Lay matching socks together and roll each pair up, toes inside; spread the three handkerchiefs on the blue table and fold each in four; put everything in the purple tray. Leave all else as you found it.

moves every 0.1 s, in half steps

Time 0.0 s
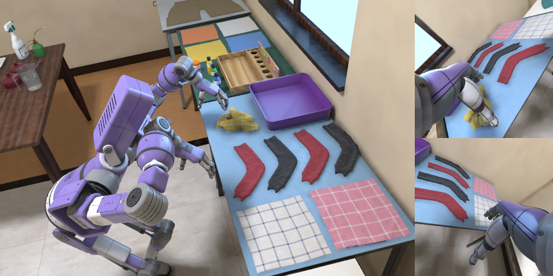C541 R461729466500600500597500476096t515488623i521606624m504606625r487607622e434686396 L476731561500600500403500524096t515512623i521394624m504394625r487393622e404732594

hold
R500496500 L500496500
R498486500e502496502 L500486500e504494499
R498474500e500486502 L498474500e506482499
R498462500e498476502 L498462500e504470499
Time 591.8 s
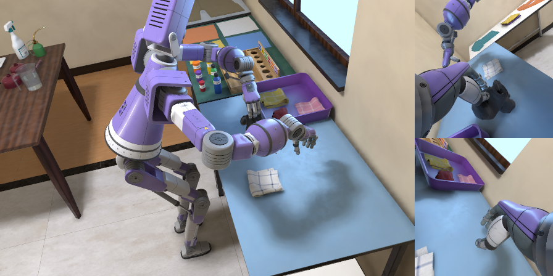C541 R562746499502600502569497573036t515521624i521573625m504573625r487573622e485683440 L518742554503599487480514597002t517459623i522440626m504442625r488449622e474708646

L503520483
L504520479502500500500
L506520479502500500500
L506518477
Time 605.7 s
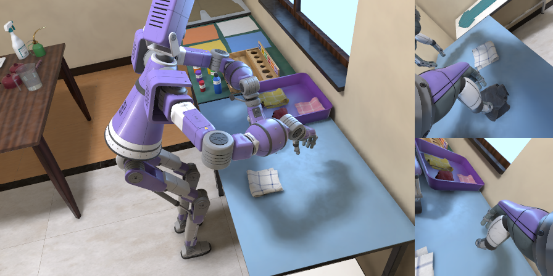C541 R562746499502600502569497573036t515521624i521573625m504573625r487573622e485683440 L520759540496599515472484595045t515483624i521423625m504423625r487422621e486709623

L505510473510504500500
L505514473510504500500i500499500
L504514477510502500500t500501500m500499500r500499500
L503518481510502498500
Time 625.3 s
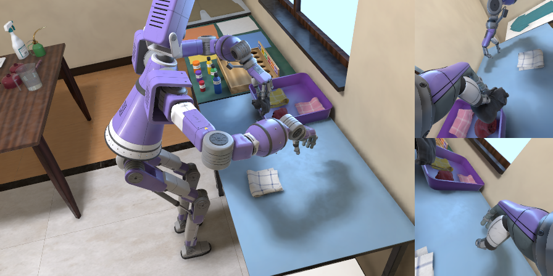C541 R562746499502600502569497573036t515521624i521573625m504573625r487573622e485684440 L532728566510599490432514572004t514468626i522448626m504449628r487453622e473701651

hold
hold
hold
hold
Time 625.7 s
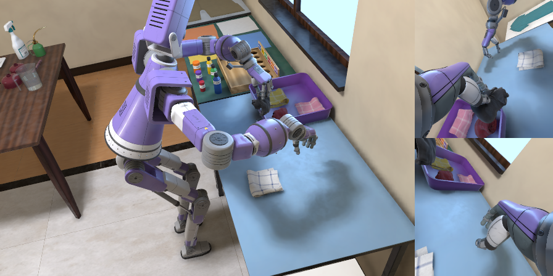C541 R562746499502600502569497573036t515521624i521573625m504573625r487573622e485684440 L532728566510599490432514572004t514468626i522448626m504449628r487453622e473701651

L511500514500492498500
L519500529500484498500
L525500538500478498500
L525500538500478500500
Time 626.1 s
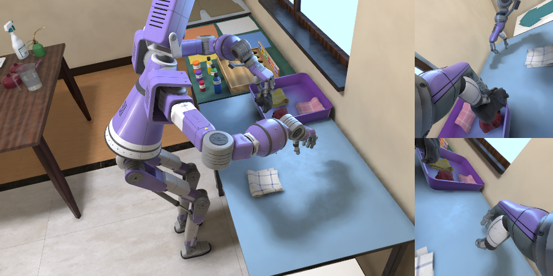C541 R562746499502600502569497573036t515521624i521573625m504573625r487573622e485684440 L536728571512599491426515565004t514468626i522448626m504449628r487453622e472702652

L527500538498480500500
L529500537498480498500
L529500537500480498500
L531500537500478498500
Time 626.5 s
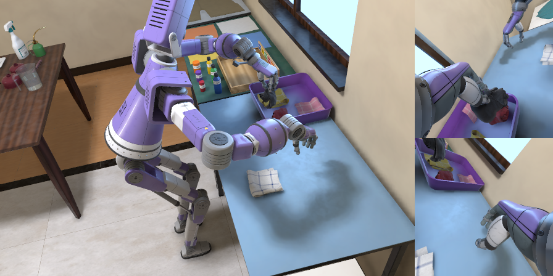C541 R562746499502600502569497573036t515521624i521573625m504573625r487573622e485684440 L542728580514599492416516552004t514468626i522449626m504448628r487453622e470702654

L533500537500478498500
L533500535500480498500
L533500535500480498500
L532500533500480498500
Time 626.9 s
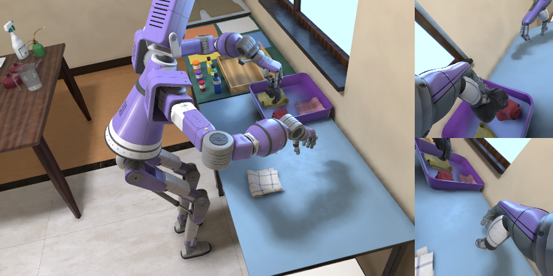C541 R562746499502600502569497573036t515521624i521573625m504573625r487573622e485684440 L549728588516599494409517539004t513467625i522449626m504448628r487453622e470702654

L532500531500480498500
L532500529500480498500e506494497
L535504528500480500500
L539508528500480500500
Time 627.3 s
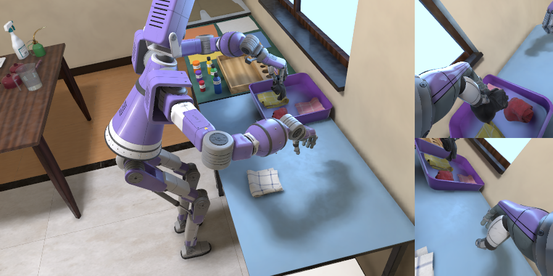C541 R562746499502600502569497573036t515521624i521573625m504573625r487573622e485683440 L556728594517598496405517526004t513467625i522449626m504448628r487453622e471701653

L541512527500482500500
L541516527500482498500
L539522524500482498500
L534524520500482500500
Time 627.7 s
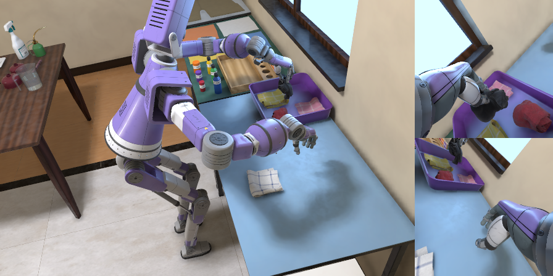C541 R562746499502600502569497573036t515521624i521573625m504573625r487573622e485683440 L564732599518598498403518513004t512467625i522449626m504448628r487453622e473703650

L529526513502484500500
L522530508502486500500
L515536503
L511538504
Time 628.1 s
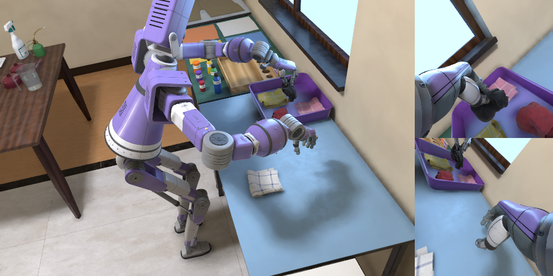C541 R562746499502600502569497573036t515521624i521573625m504573625r487573622e485683440 L569738601517598500402517506004t512467625i522449626m504448628r487453622e475705647

L507532503
L504524499
L502510498
hold
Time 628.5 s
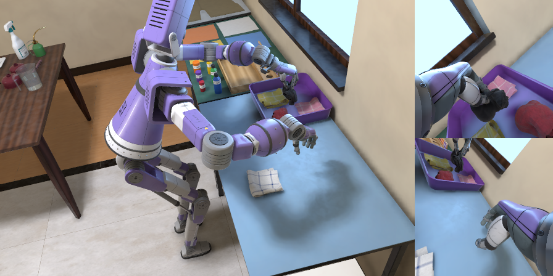C541 R562746499502600502569497573036t515521624i521573625m504573625r487573622e485684440 L569742601518598500402518506004t512467625i522449626m504448628r487453622e475707645

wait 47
L498502500
L496508501498498502500
L494514503e498498502
L494518503499500504500
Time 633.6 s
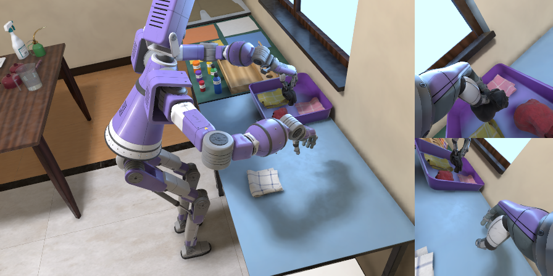C541 R562746499502600502569497573036t515521624i521573625m504573625r487573622e485683440 L569744601517599499402517505004t512467625i522449626m504448628r487453622e475708646

L496520503501500504500
L496524501501500506500
L498522500
L498522502499500504500
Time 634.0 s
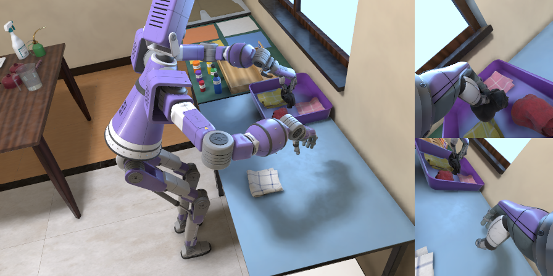C541 R562746499502600502569497573036t515521624i521573625m504573625r487573622e485683440 L568748602514599499401514505004t512467625i522449626m504448628r487453622e474708645

L500522502499500504500
L502520502499500506500
L504520499
L506520501501500504500
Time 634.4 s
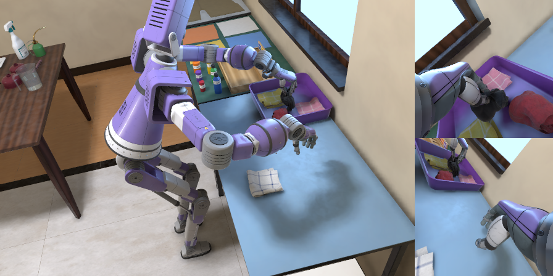C541 R562746499502600502569497573036t515521624i521573625m504573625r487573622e485683440 L568753602510599499401510505004t512467625i522449626m504448628r487453622e475709644

L508520501501500506500
L512520500
L514518500501500504500
L516518499501500504500
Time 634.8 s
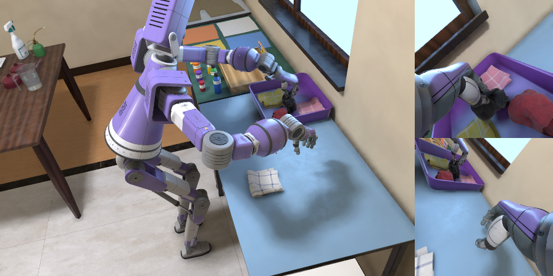C541 R562746499502600502569497573036t515521624i521573625m504573625r487573622e485683440 L570757602507600499400507506004t512467625i522449626m504448628r487453622e477710641

L516516499
L516516499
L516514499
L518512499
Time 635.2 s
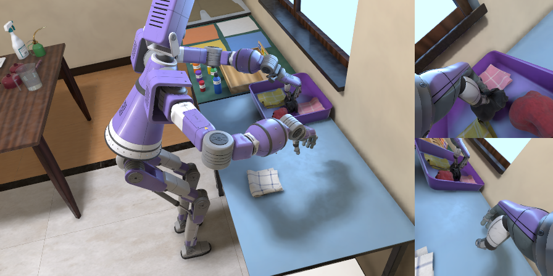C541 R562746499502600502569497573036t515521624i521573625m504573625r487573622e485683440 L573760602505600499400505505004t512467625i522449626m504448628r487453622e479710637

L518512499
L518510499
L514508500
L510504500
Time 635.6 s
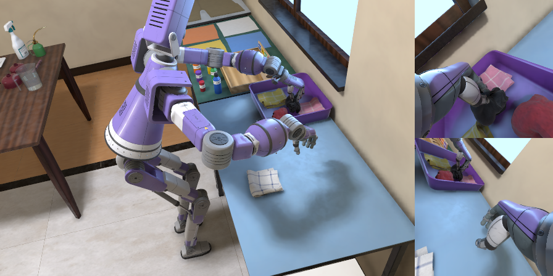C541 R562746499502600502569497573036t515521624i521573625m504573625r487573622e485683440 L577762602505600499400505506004t512467625i522449626m504448628r487453622e481710633

hold
hold
hold
L500502500
hold
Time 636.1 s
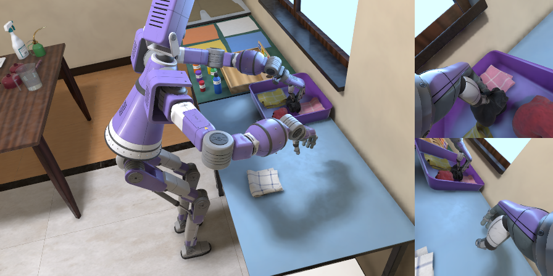C541 R562746499502600502569497573036t515521624i521573625m504573625r487573622e485683440 L578763602506600499400506505004t512467625i522449626m504448628r487453622e482710633

hold
L500506500
L502512500
L502516500500500502500
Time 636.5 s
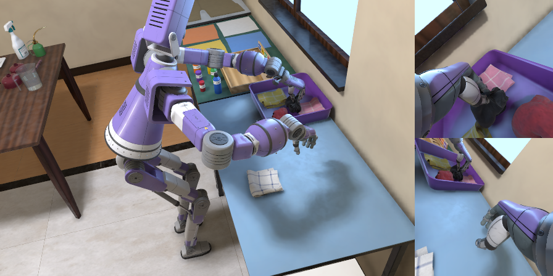C541 R562746499502600502569497573036t515521624i521573625m504573625r487573622e485683440 L578764602506600499400506505004t512467625i522449626m504448628r487453622e482711632

L502514500
L502512500
L500510500
L500510500500500498500
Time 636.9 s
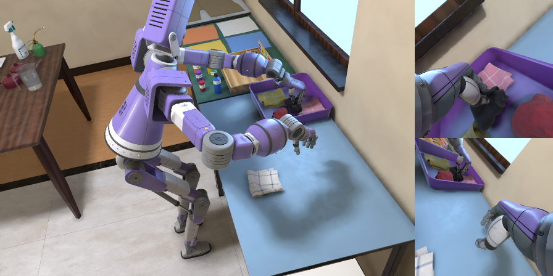C541 R562746499502600502569497573036t515521624i521573625m504573625r487573622e485683440 L578766602505600499400505506004t512467625i522449626m504448628r487453622e482711631

L500510500
L500508500500500498500
L500506500
L500506500
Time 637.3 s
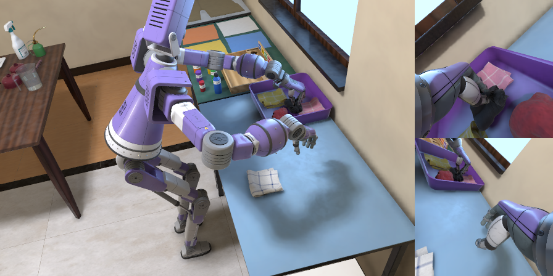C541 R562746499502600502569497573036t515521624i521573625m504573625r487573622e485683440 L578768602506600499400506506004t512467625i522449626m504448628r487453622e481712631

hold
hold
hold
L498498502t506470488i497516493m500512493r500499500
L498496502t505478493i498509496m500507495r500497500
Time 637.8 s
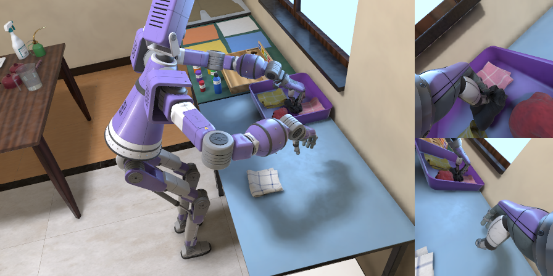C541 R562746499502600502569497573036t515521624i521573625m504573625r487573622e485683440 L578768602506600499400506506004t512467625i524450626m503448628r487452622e481712631

L500494502502498498500t503493498i499494500m500495498r500490501
L500492500t503492499i497497500m501499498r500494500
Lt503498499i498492500m501495498r500491500
L500494500t503496499i498498498m501499497r500497499
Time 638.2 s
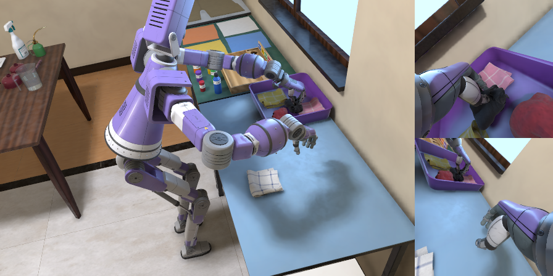C541 R562746499502600502569497573036t515521624i521573625m504573625r487573622e485683440 L578767602507600500400507505009t514466625i521442626m504442626r487443622e481712632

L500492500t503502498i498492497m501493497r500492500
L500492500t502499499i499498498m500498498r500498500
L498492500t502505499i499493499m500493499r500494500
L498492500t501506500i500495501m500496501r500495500
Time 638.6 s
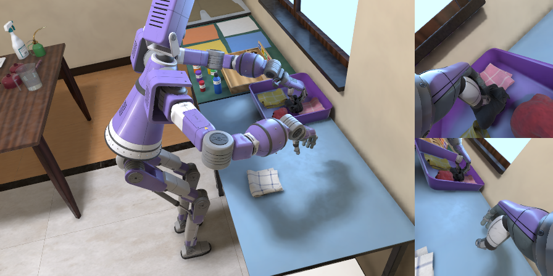C541 R562746499502600502569497573036t515521624i521573625m504573625r487573622e485683440 L578765602507600500400507505017t516468624i520436624m504436624r487438622e481712632

L500492500t500509499i501495501m500495501r500493500
L500492500t499506500i501497501m500496501r500494500
L500492498t499505501i501497501m499496501r500495500e503490506
L500490500t499504501i500497500m500496500r500496500
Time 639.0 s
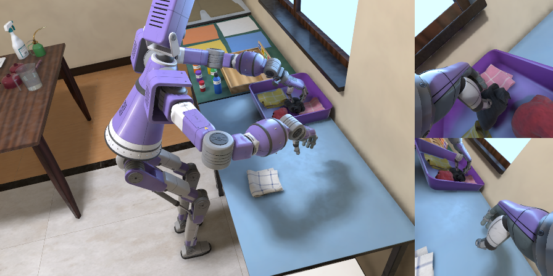C541 R562746499502600502569497573036t515521624i521573625m504573625r487573622e485683440 L578764602507600500400507505030t516476624i521431625m504431625r487430622e481711633

L496484501i500497500m500497500r500497500
L494474499m500498500r500498500
L492470499t500502500i500498500m500498500r500498500
L492468499t500503500i500497500m500497500r500497500
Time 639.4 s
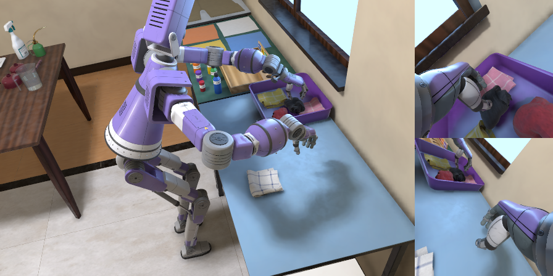C541 R562746499502600502569497573036t515521624i521573625m504573625r487573622e485683440 L576759602507600500400507505035t515478624i521428625m504428625r487428622e481709635

L492470501
L492468499t500502500i500498500r500498500
L481466497
L472460493500500502500t500501500i500499500m500499500r500499500
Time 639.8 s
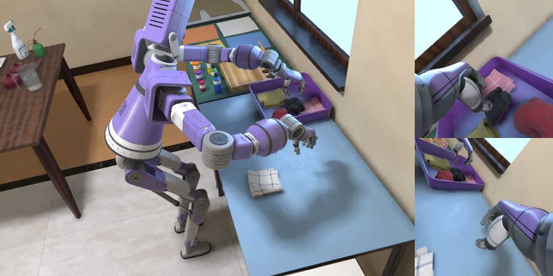C541 R562746499502600502569497573036t515521624i521573625m504573625r487573622e485683440 L573752601507600500400507505040t515480624i521426625m504426625r487425622e480707638

L466458492500498502500t500501500
L468460491501498504500
L479476494
hold
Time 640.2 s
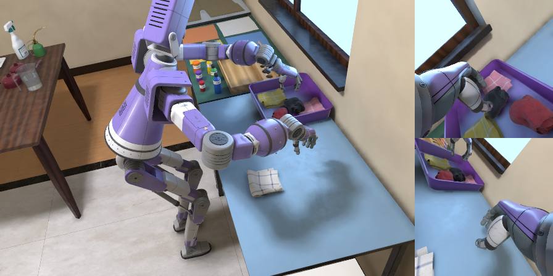C541 R562746499502600502569497573036t515521624i521573625m504573625r487573622e485683440 L568745600506600500400506504041t515481624i521425625m504425625r487425622e478705642

hold
hold
B499499500
B497496499
B495492498
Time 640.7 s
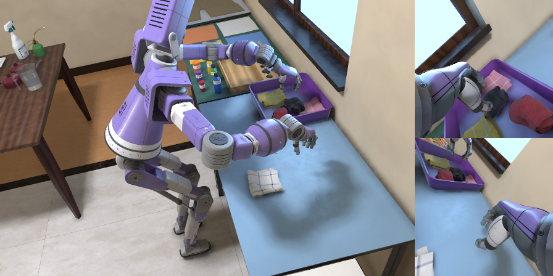C541 R562746498502600502569497573036t515521624i521573625m504573625r487573622e484683440 L568745599505600500400505504041t515481624i521425625m504425625r487425622e478705641

B492487498
B489483497
B487479496
B485475495
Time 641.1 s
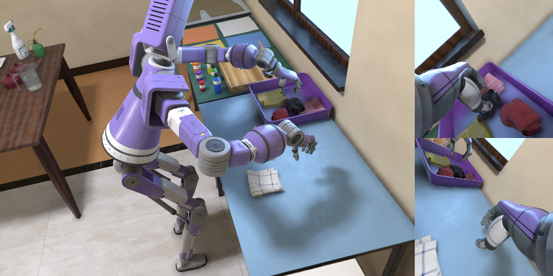C541 R559746490502600502569497572036t515521624i521573625m504573625r487573622e481683432 L566745590505600500400505505041t515481624i521425625m504425625r487425622e477705633

B483472495
B480468495
B478466494
B477464493
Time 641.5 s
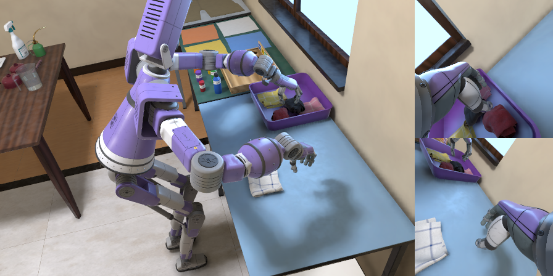C541 R554746473502600502570497571036t515521624i521573625m504573625r487573622e475683416 L563745574505600500400505506041t515481624i521425625m504425625r487425622e474705618

R500500500 B476462493
B475460493
B475461493
B476461492
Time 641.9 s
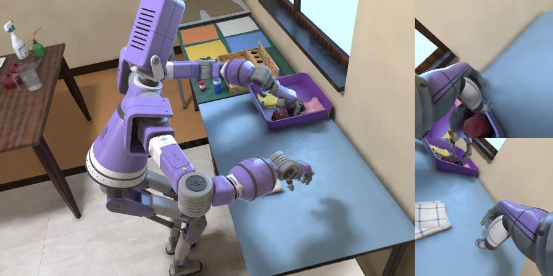C541 R549746454503600502572497570036t515521624i521573625m504573625r487573622e468683397 L559745555505600500400505508041t515481624i521425625m504425625r487425622e470705599

B475460492
B476461493
B476462494
B477464494
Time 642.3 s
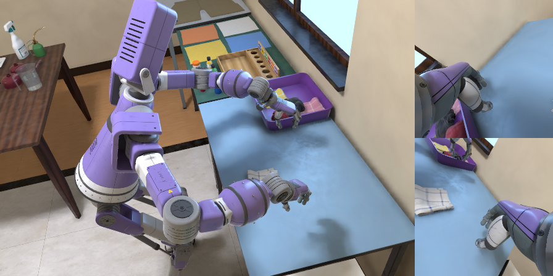C541 R541746430503600502573497568036t515521624i521573625m504573625r487573622e459683378 L553745531505600500401505511041t515481624i521425625m504425625r487425622e466705579

B479466494
B481470494
B483472494
B484475495
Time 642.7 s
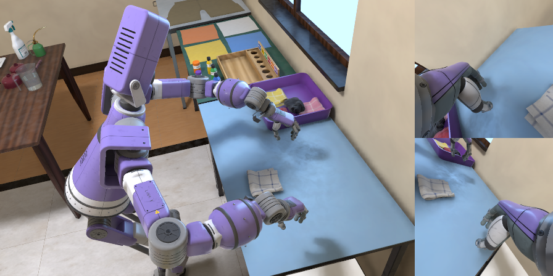C541 R534746414503600502574497567036t515521624i521573625m504573625r487573622e452683362 L549745514505600500401505512041t515481624i521425625m504425625r487425622e463705563

B487479496
B489483497
B492488498
B495492499
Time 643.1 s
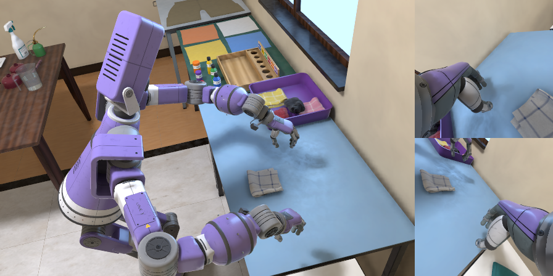C541 R531746404503600502575497566036t515521624i521573625m504573625r487573622e448683353 L546745504505600500401505513041t515481624i521425625m504425625r487425622e460705554

B498496499
hold
hold
hold
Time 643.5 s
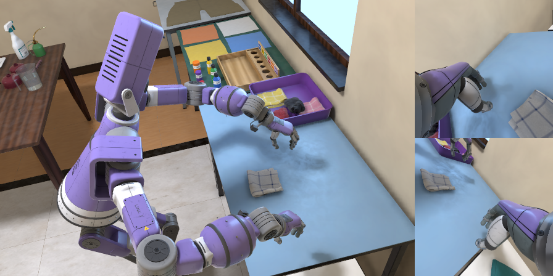C541 R530746403503600502575497566036t515521624i521573625m504573625r487573622e448683352 L546745503505600500401505513041t515481624i521425625m504425625r487425622e460705553

hold
hold
L496502499
L489504496500498502500t500501500
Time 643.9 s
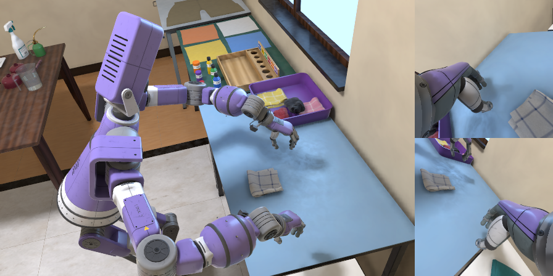C541 R530746403503600502575497566036t515521624i521573625m504573625r487573622e448683352 L545745502505600500401505513041t515481624i521425625m504425625r487425622e460705553

L478508492501496504500
L472510489499496506500
L467512486499496506500
L465514486501496506500i500499500m500499500r500499500
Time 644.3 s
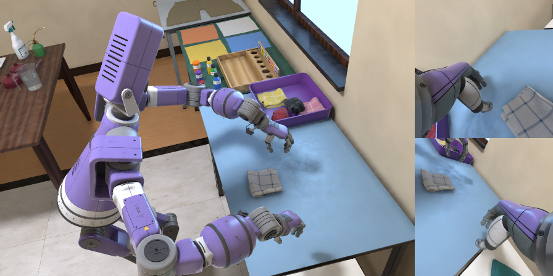C541 R530746403503600502575497566036t515521624i521573625m504573625r487573622e448683352 L539747500502600500401502510042t515482624i521425625m504425625r487425622e459707554

L465514486501496506500
L467516486501494506500
L467516484499494508500
L467516484499496508500t500501500
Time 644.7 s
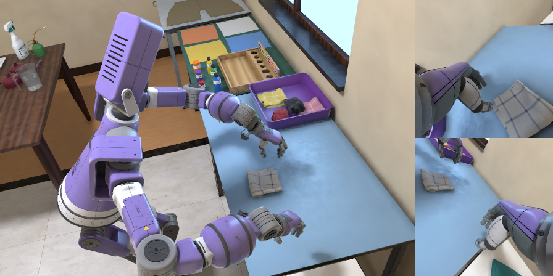C541 R530746403503600502575497566036t515521624i521573625m504573625r487573622e448683352 L532751497497600500400497507043t515482624i521424625m504424625r487424622e458710554

L467516484501496506500
L469516485501496506500
L469518483499494506500
L468518481499494506500r500499500e499506496
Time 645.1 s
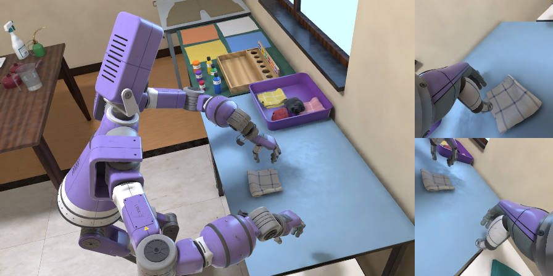C541 R530746403503600502575497566036t515521624i521573625m504573625r487573622e448683352 L525754493493600500400493503043t515482624i521424625m504424625r487424622e457712553

L466518480501494506500
L466518480501494506500
L464520478499494506500
L466520478499494506500
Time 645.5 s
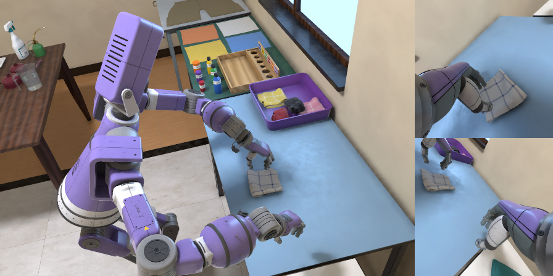C541 R530746403503600502575497566036t515521624i521573625m504573625r487573622e448683352 L518758489489599499401489499043t515483624i521424625m504424625r487423622e456715552

L468522479501494506500
L473524483501494506500i500499500m500499500
L478524488501494504500
L482526489499494504500
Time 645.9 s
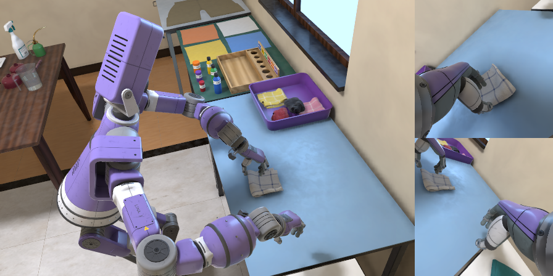C541 R530746403503600502575497566036t515521624i521573625m504573625r487573622e448683352 L512763486486599499401486494044t515483624i521423625m504423625r487423622e456718549

L484532493
L489534496
L492536499
L494536501
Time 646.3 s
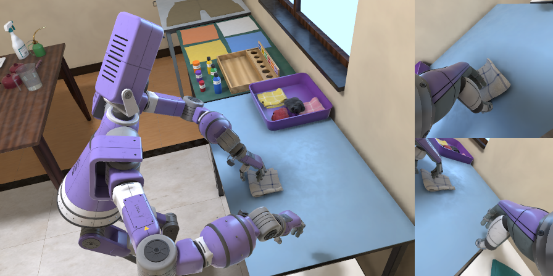C541 R530746403503600502575497566036t515521624i521573625m504573625r487573622e448683352 L510770485484599499401484493044t515483624i521423625m504423625r487423622e454722548

L496530501
L498520500
L500510500
L500504500e504494501
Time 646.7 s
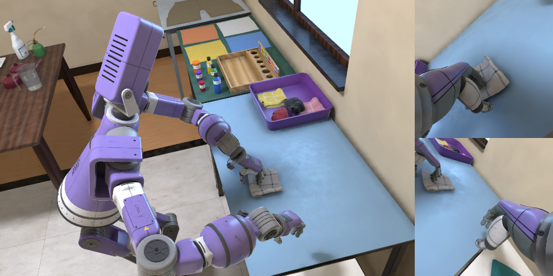C541 R530746403503600502575497566036t515521624i521573625m504573625r487573622e448683352 L510774485484599499401484493044t515483624i521423625m504423625r487423622e452723548

hold
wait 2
L500500500
L500508500
L500514500
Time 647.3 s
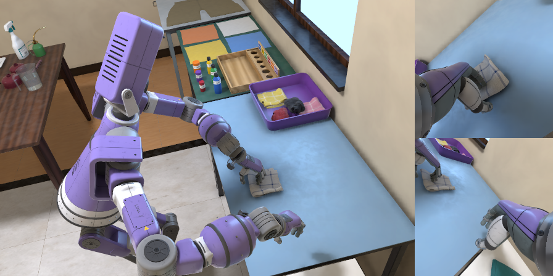C541 R530746403503600502575497566036t515521624i521573625m504573625r487573622e448683352 L510774485485599499401484493044t515483624i521423625m504423625r487423622e453723549

L500514500
L500512500
L498510500
L496508501
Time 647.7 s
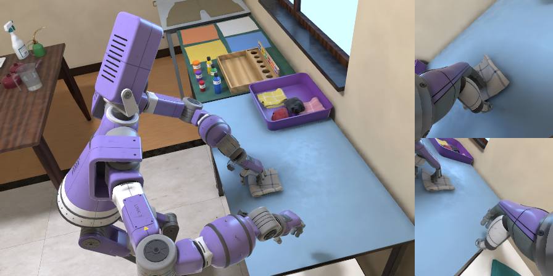C541 R530746403503600502575497566036t515521624i521573625m504573625r487573622e448683352 L510775485486599498401486493042t515483624i521425625m504425624r487423622e452723548

L492506499i501497501m500498501
L487506498
L479508498503498504500i501497501m500498501
L471508495
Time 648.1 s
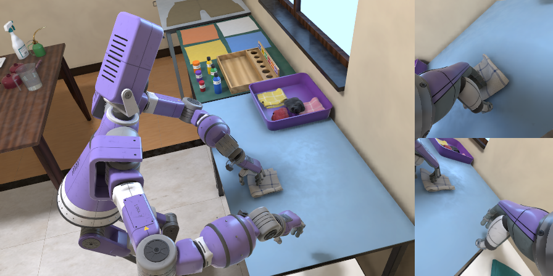C541 R530746403503600502575497566036t515521624i521573625m504573625r487573622e448683352 L508775484486599499401486493045t515483624i521422625m504423625r487423622e452724549

L464508492501496504500
L462508493
L460508493500496502500i500501500m499501500
L462508493500496502500
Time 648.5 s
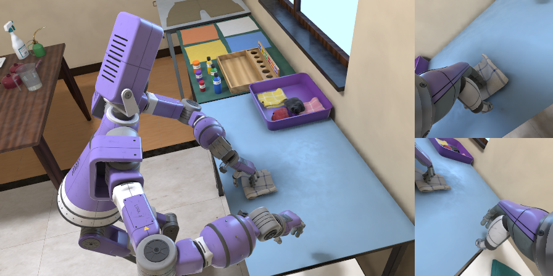C541 R530746403503600502575497566036t515521624i521573625m504573625r487573622e448683352 L502775483486599498401486490046t515483624i521421626m504422626r487423622e450726549

L462508493i500502500
L462506493501496504500i500502500
L462506494m500501500
L464508492501496504500
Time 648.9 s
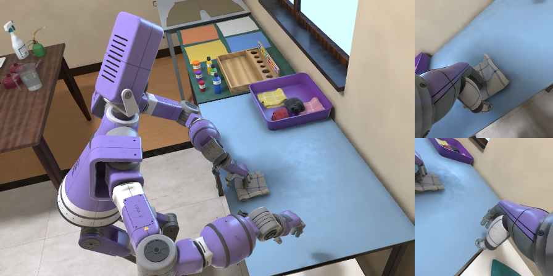C541 R530746403503600502575497566036t515521624i521573625m504573625r487573622e448683352 L496775481486599498402486488045t515483624i521423626m503423625r487423622e448728549

L464508492i500501500
L462506493500496502500
L462508493
L462508494501496504500m501500500
